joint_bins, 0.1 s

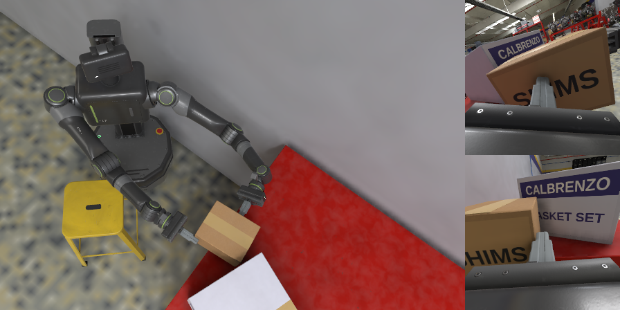R joints 85 -19 26 54 -18 -43, 766 278 986, 66 75 1, 75 -66 0, 0. L joints 42 60 63 124 -56 92, 693 472 992, 78 -62 5, -54 -71 -45, 0. Torso joints 471. Camera 994 182 2407, -36 19 -91, 16 98 14

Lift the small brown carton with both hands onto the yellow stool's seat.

128 128 129 127 128 129 1 128 127 128 127 128 129 1 128
